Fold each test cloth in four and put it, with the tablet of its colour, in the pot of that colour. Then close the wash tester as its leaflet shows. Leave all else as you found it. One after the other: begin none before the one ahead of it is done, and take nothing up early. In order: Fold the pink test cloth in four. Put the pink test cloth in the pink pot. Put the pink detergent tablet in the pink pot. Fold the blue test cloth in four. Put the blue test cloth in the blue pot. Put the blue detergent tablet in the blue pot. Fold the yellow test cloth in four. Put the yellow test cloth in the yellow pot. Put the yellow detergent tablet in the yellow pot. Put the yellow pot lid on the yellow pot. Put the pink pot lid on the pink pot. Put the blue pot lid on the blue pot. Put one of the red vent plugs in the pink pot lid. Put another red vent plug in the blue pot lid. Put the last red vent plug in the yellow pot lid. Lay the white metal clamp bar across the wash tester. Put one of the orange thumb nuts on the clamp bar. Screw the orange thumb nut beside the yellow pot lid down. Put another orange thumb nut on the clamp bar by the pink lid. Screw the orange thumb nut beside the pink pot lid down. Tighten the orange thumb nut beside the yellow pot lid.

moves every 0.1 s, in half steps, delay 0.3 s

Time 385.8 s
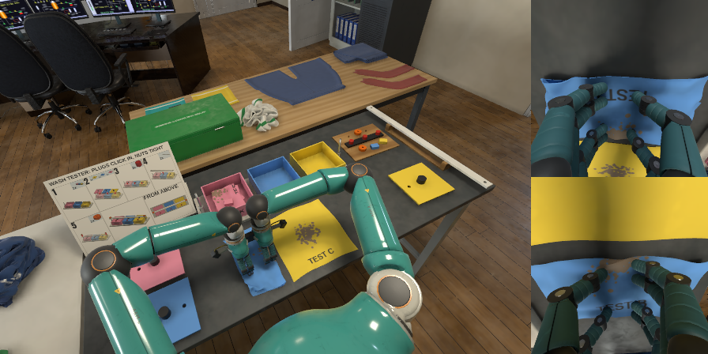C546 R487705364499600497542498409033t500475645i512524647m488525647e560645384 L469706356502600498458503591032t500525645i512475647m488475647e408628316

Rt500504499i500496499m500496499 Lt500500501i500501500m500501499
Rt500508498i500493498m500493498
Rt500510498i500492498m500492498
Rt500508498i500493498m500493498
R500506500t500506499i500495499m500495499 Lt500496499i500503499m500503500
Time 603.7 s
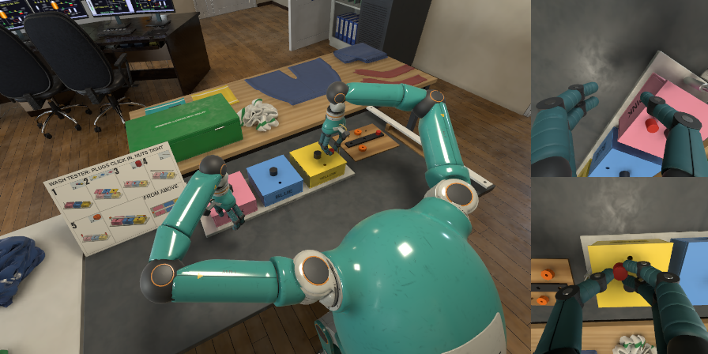C546 R551668445500600500409500457009t500485644i512513647m488510646e622624442 L459679381500600500423500564058t500538646i512463647m488462647e440632310

R425502468e429494487
R425504470e427500485
R423504472e425498478
R423506474
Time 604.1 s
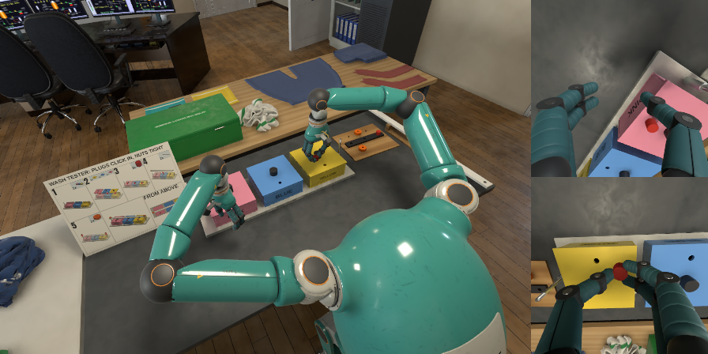C546 R535668438500600500410500457009t500485644i512513646m488510646e606622440 L459679381500600500423500564058t500538646i512463647m488462647e440632310

R423506476
R427508479
R435512481
R447516485
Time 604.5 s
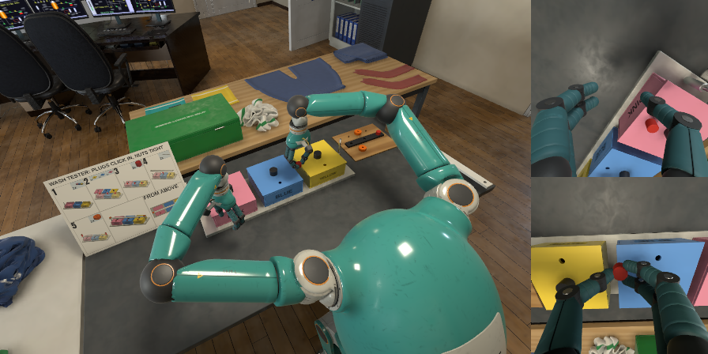C546 R518669432500600500409500458009t500485644i512513646m488510646e590623435 L459679381500600500423500564058t500538646i512463647m488462647e440632310

R464516490
R478512495
R490506498
hold
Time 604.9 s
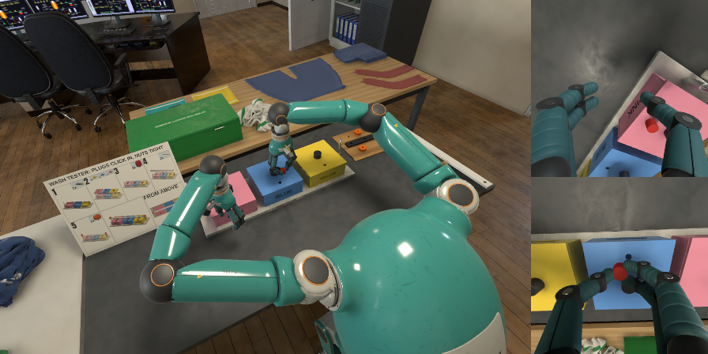C546 R505672428500600500410500457009t500485644i512513646m488510646e578626429 L459679381500600500423500564058t500538646i512463647m488462647e440632310

hold
hold
R500508496
R502516492
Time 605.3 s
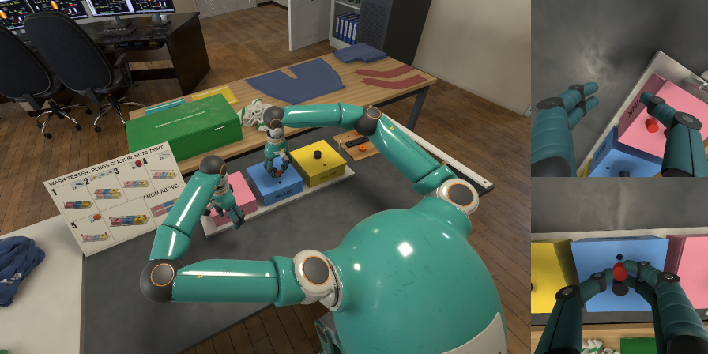C546 R503673427500600500410500457009t500485644i512513646m488510646e577627429 L459679381500600500423500564058t500538646i512463647m488462647e440632310

R502520490i500476487m500486494e506502504
R502520492e504498502
R502516494e502500502
R500512498e502508504
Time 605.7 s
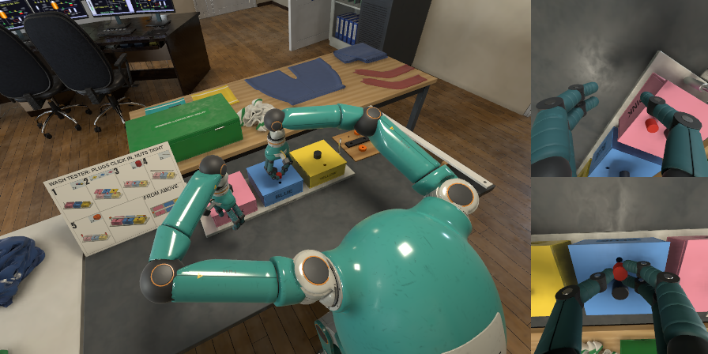C546 R503676426500600500409500458009t500485644i512513646m488510646e578627430 L459679381500600500423500564058t500538646i512463647m488462647e440632310

R500512500e500510504
R500510500e500504502
R500508500
R500506500
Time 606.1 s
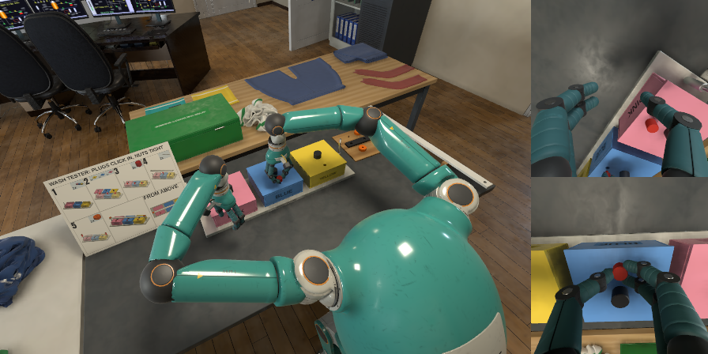C546 R503679425500600500409500457010t500485645i512513646m488510646e578628430 L459679381500600500423500564058t500538646i512463647m488462647e440632310

R500508500
R500506500
R500504500
R500504500
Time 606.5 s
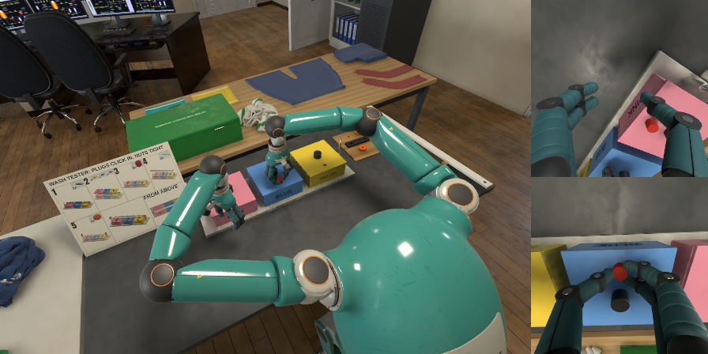C546 R503681425500600500409500457010t500485645i512513646m488510646e578629431 L459679381500600500423500564058t500538646i512463647m488462647e440631310

hold
hold
hold
R500506500t500530484i500470483m500481491
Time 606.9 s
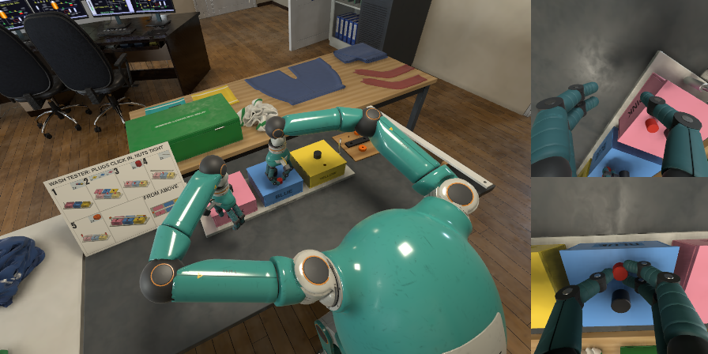C546 R503682426500600500409500458010t500485645i512513646m488510646e578629431 L459679381500600500423500564058t500538646i512463647m488462647e440631310

R500510500t500531482i500469482m500479490
R500514500
R500518500i500469482
R500522500
R500526500
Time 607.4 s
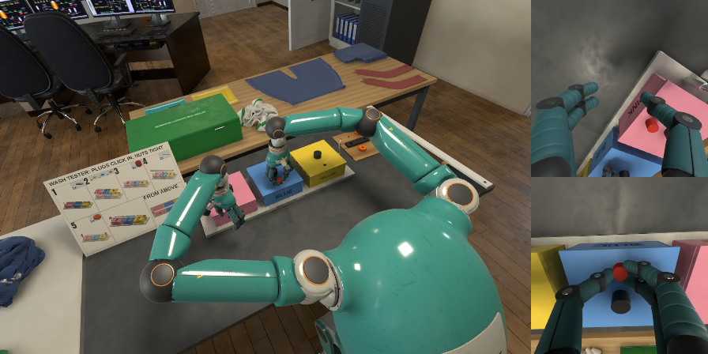C546 R503682426499600500409499458010t500485645i512513646m488510646e578629431 L459679381500600500423500564058t500538646i512463647m488462647e440631310

R500530500t500532480i500472486m500477487
R500532500
R500534500
R500534500
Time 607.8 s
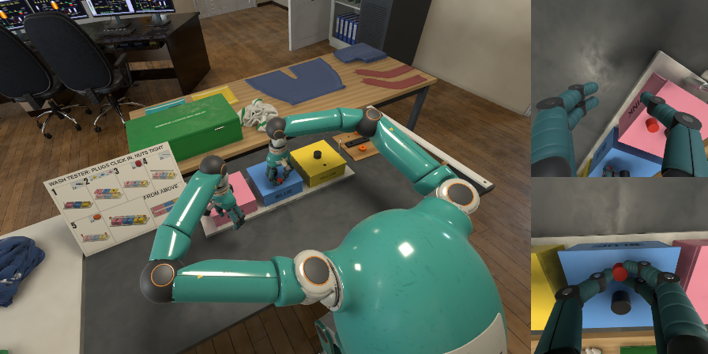C546 R503682426499600500409499458009t500485644i512513646m488509645e578630431 L459679381500600500423500564058t500538646i512463647m488462647e440631310

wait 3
R500526500
R500518500
R500512500
R500504498
R500500498
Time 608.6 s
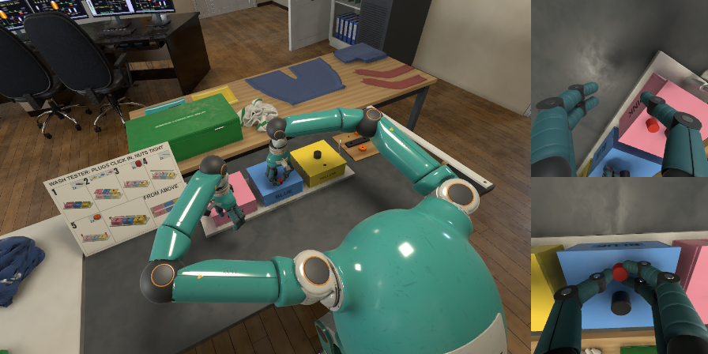C546 R503682426499600500409499458009t500485644i512513646m488509645e578630431 L459679381500600500423500564058t500538646i512463647m488462647e440631310

R500496498
R500494500
R500492500t500528486i500476489m500481491
Rt500523489i500479491m500484493
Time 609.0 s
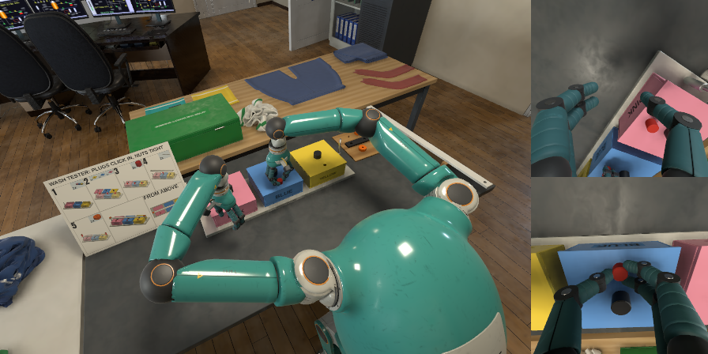C546 R503682426500600500409499458010t500485644i512513646m488509645e578630431 L459679381500600500423500564058t500538646i512463647m488462647e440631310

hold
Rm500484492
hold
hold
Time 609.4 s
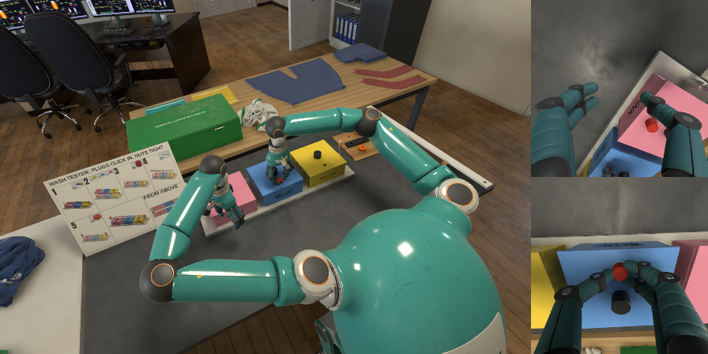C546 R504681425500600500410500457010t500484644i512513646m488510645e578630431 L459679381500600500423500564058t500538646i512463647m488462647e440631310

R500502500
R500504500
R500506500
R500506500
R500504500
R500504500
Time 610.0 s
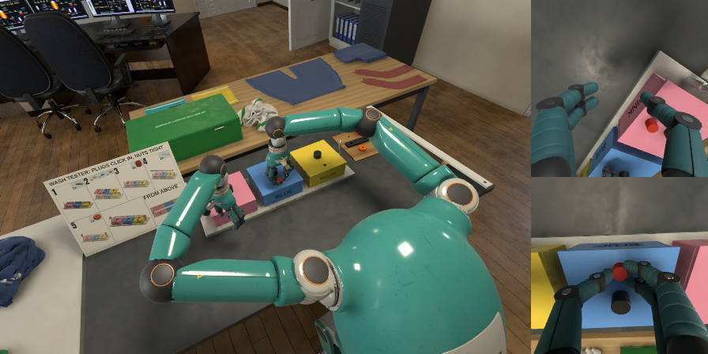C546 R504682425500600500409500457010t500484644i512513646m488510645e578630431 L459679381500600500423500564058t500538646i512463647m488462647e440631310

Rt500527486i500477489m500482491
R500502500t500522490i500481492m500485493
Rt500508497i500493498m500495498
Rt500499500i500501500m500501500
Rt500498500i500502500m500502500
Rt500497500i500503500m500503500
Rt500496500i500504500m500504500
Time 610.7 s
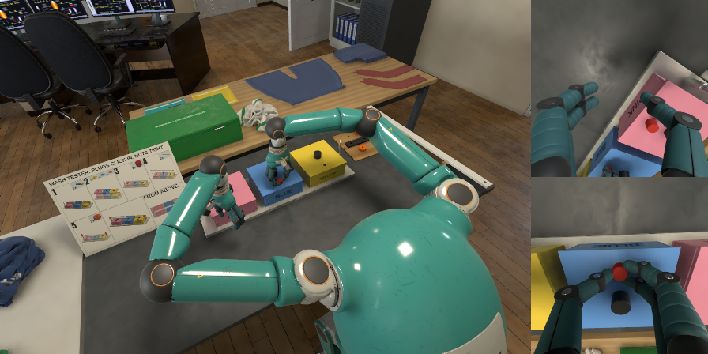C546 R503682425500600500409499458011t500483645i512513646m488510646e578630431 L459679381500600500423500564058t500538646i512463647m488462647e440631310

Rt500493500i500508500m500512501
Rt500496501m500513501
Ri500504500m500508501
Rm500502500
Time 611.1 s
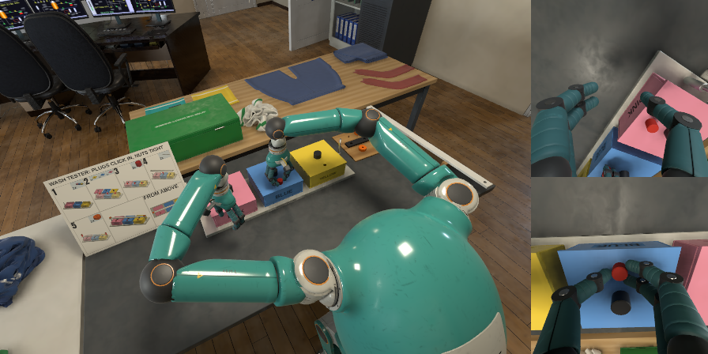C546 R503682425500600500409500457020t500479645i512518647m488514646e578630431 L459679381500600500423500564058t500538646i512463647m488462647e440631310

hold
hold
R500490500
R500478500t500499500i500501500m500501500
R500462500
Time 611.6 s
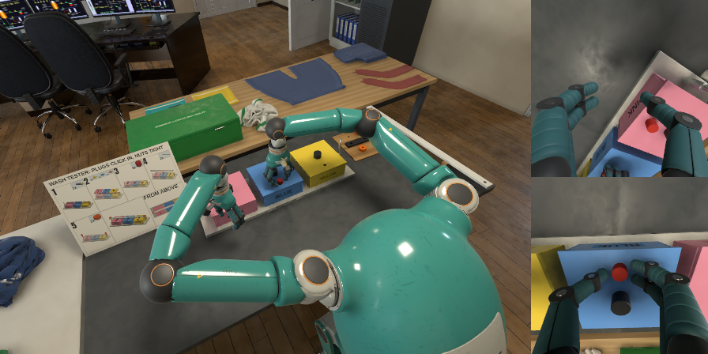C546 R504682425500600500409500457030t500476646i512523647m488523646e578630431 L459679381500600500423500564058t500538646i512463647m488462647e440631310

R504454502e503470488
R518458507e516474499
R537468516i500501500e533482514
R561476525e559486529
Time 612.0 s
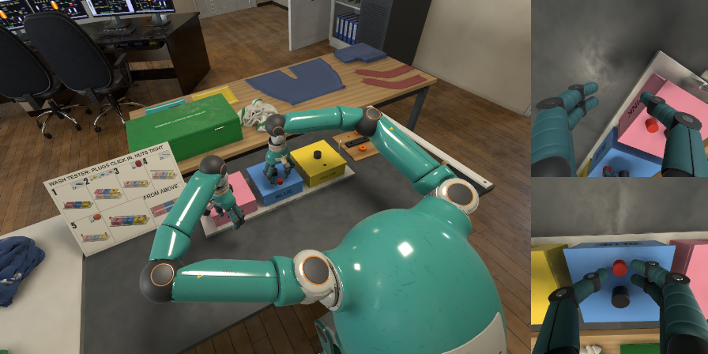C546 R504676425500600500410500457032t500475646i512524647m488524646e578626430 L459679381500600500423500564058t500538646i512463647m488462647e440632310

R579480532e576484534
R584486534
R582490536
R576492536
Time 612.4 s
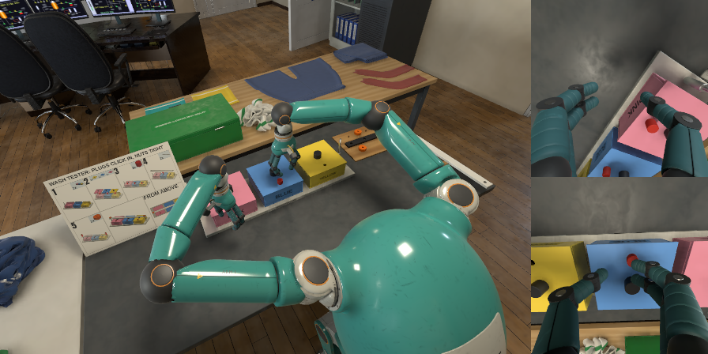C546 R514669429500600500410500457032t500475646i512524647m488524646e590622435 L459679381500600500423500564058t500538646i512463647m488462647e440632310

R572494533
R570496533
R570494533e568498509
R570494535e566498505
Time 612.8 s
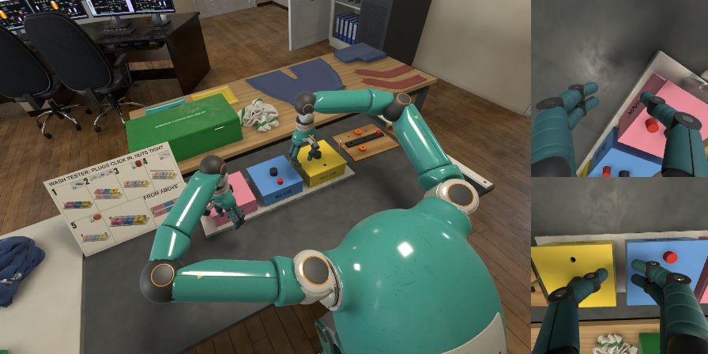C546 R531667437499600500410499457032t500475646i512524647m488524646e607623440 L459679381500600500423500564058t500538646i512463647m488462647e440632310

R570496535e566502503
R570498535e564504501
R570496535
R570498535
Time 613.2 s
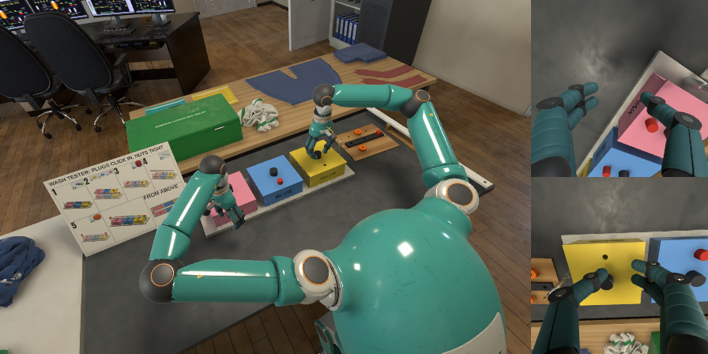C546 R547666445499600500410499457032t500475646i512524647m488524646e622623442 L459679381500600500423500564058t500538646i512463647m488462647e440632310

R570498535
R568498535
R568498535
R568498535
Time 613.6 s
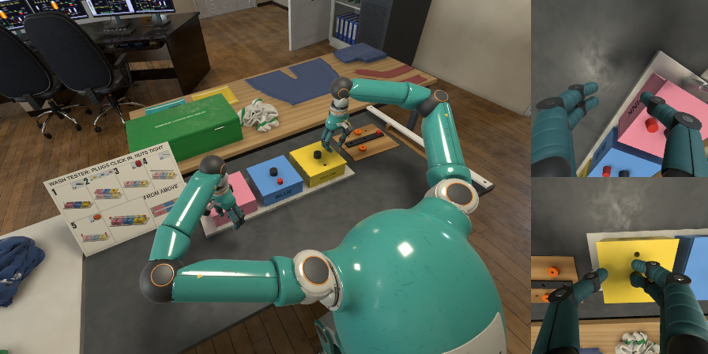C546 R562666452499600500410499457032t500475646i512524647m488524646e636625441 L459679381500600500423500564058t500538646i512463647m488462647e440632310

R566500535e549502484
R564500537
R564500539
R564504547
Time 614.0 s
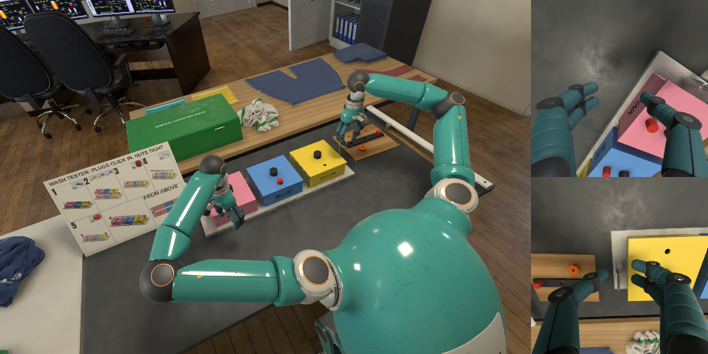C546 R577665460499600500410499457032t500475646i512524647m488524646e648627439 L459679381500600500423500564058t500538646i512463647m488462647e440632310

R560508553
R555510557
R555512561
R553514563
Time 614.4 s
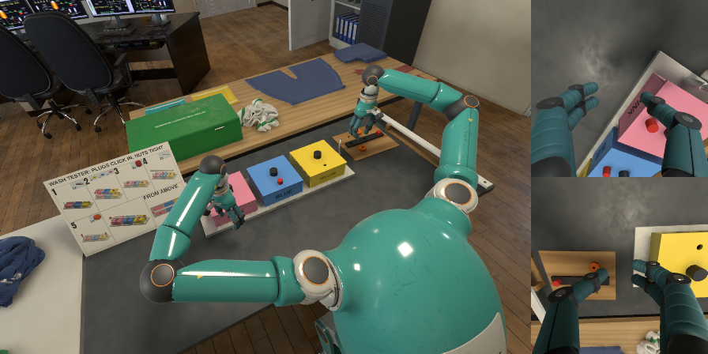C546 R591666470499600500410499457032t500475646i512524647m488524646e655629436 L459679381500600500423500564058t500538646i512463647m488462647e440632310

R551516564e502504500
R549518566502500498500
R547520564
R543524562
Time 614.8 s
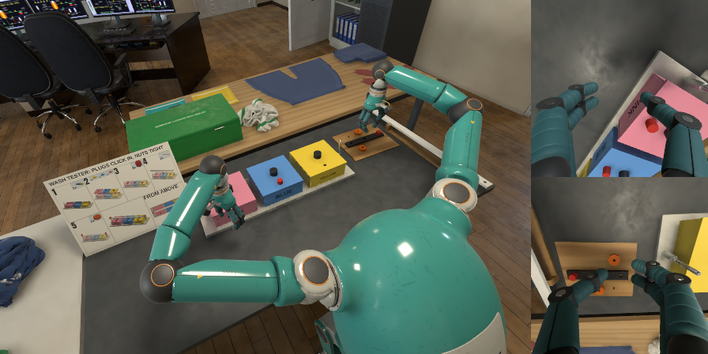C546 R603669483499600499410499457032t500475646i512524647m488524646e657631436 L459679381500600500423500564058t500538646i512463647m488462647e440632310

R541524560
R539526554
R538528548
R536540544
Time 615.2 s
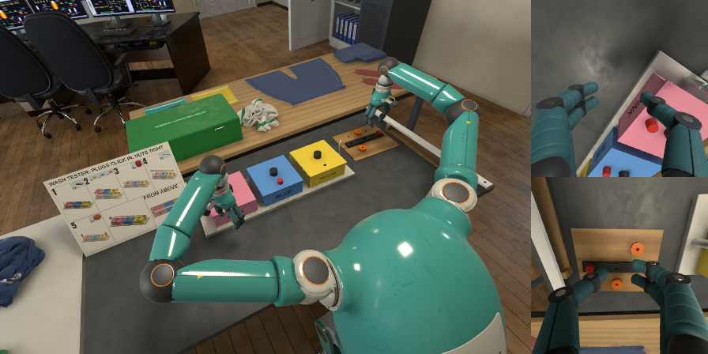C546 R613673497500600499410499457032t500475646i512524647m488524646e654634438 L459679381500600500423500564058t500538646i512463647m488462647e440632310

R532550540
R526556533
R521552527
R515538519e494512504
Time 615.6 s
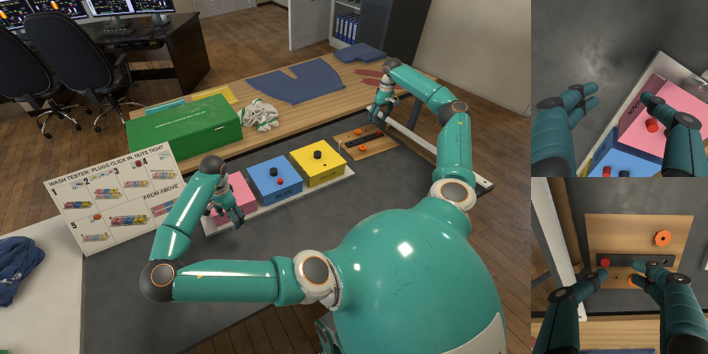C546 R621681507500600499410499457032t500475646i512524647m488524646e651638441 L459679381500600500423500564058t500538646i512463647m488462647e440632310

R510522510e496500502
R504510504
hold
hold
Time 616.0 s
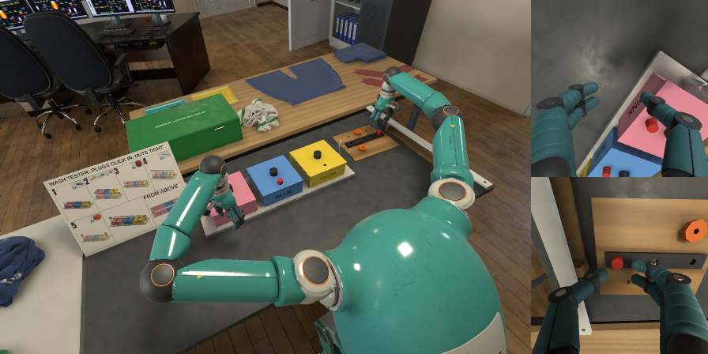C546 R625691513500600500410499457032t500475646i512524647m488524646e649641443 L459679381500600500423500564058t500538646i512463647m488462647e440632310

hold
hold
R500510500
R500522500i500499500m500499500
R500528500
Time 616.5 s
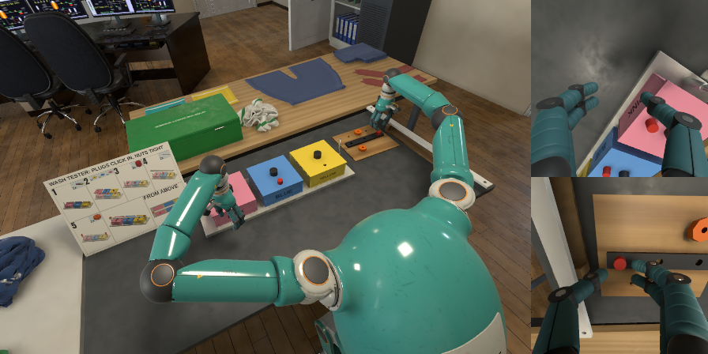C546 R625692513500600500410500457032t500475646i512524647m488524646e649641443 L459679381500600500423500564058t500538646i512463647m488462647e440632310

R500526500t500501500m500499500
R500524500i500499500
R500524500
R502514500
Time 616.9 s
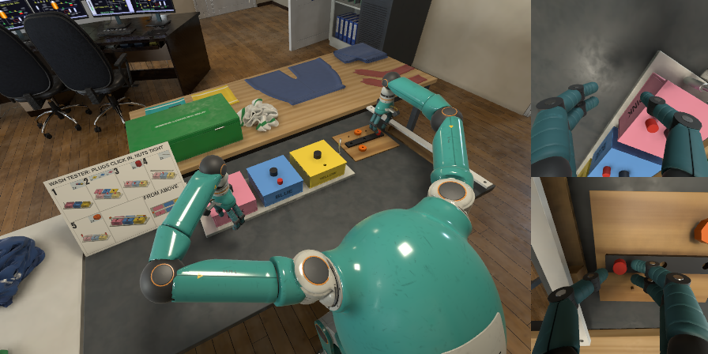C546 R625697513500600500410500457031t500475646i512524647m488523646e650643443 L459679381500600500423500564058t500538646i512463647m488462647e440632310

hold
R500500500
hold
hold
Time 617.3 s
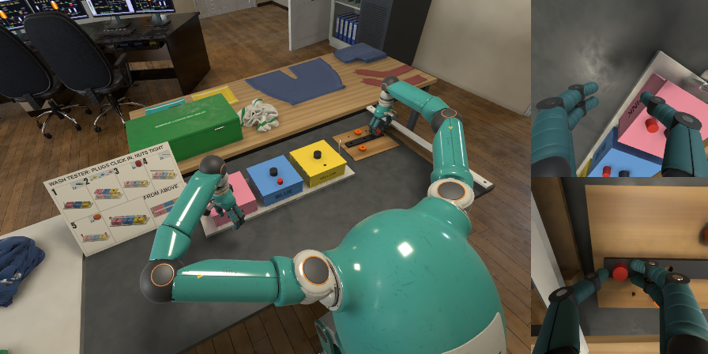C546 R625700513500600500410500457030t500476646i512523647m488523646e650644443 L459679381500600500423500564058t500538646i512463647m488462647e440632310

Rt500505500i500495500m500495500
hold
Rt500505500i500495500
Rt500505500i500495500m500495500
Rt500505500i500495500
Rt500505500i500495500m500495500
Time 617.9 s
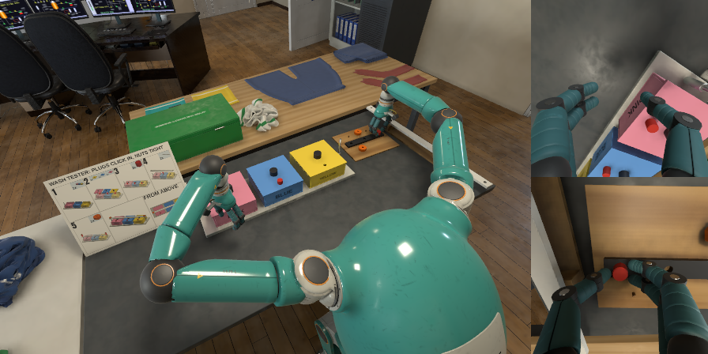C546 R625700513500600500410500457021t500481646i512519647m488519646e650644443 L459679381500600500423500564058t500538646i512463647m488462647e440632310

Rt500501500i500499500m500495500
Rt500502499i500498499m500499500
Rt500512495i500491496m500493497
Rt500521490i500484493m500487494
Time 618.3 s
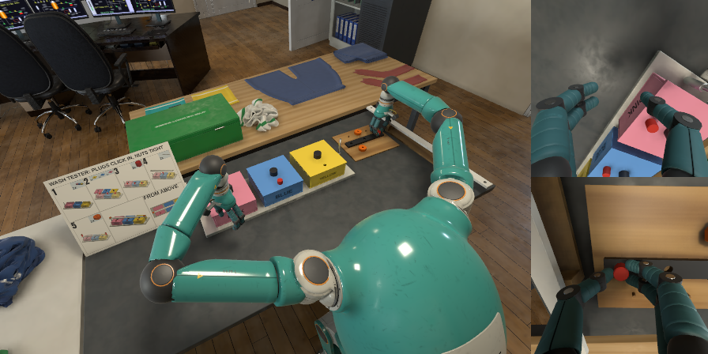C546 R625700513500600500410500457015t500484646i512516647m488515647e650644443 L459679381500600500423500564058t500538646i512463647m488462647e440632310

Rt500523488i500482492m500484492
Rt500522489i500482493m500483493
hold
Rm500483492
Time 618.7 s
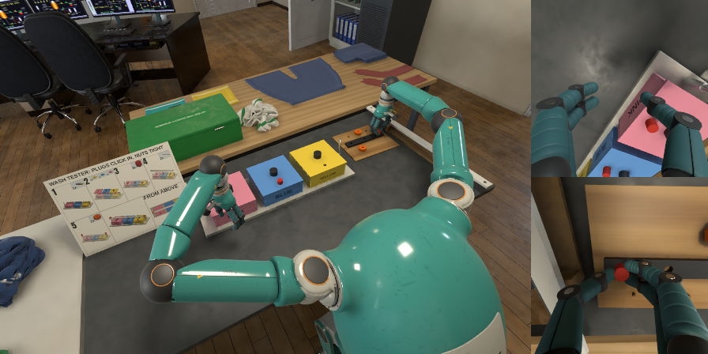C546 R625700513500600500410500457010t500487645i512514646m488514646e650644443 L459679381500600500423500564058t500538646i512463647m488462647e440632310

Rt500522489m500482492
Ri500482492
Rt500523488m500481492
R500498500i500482492m500480491
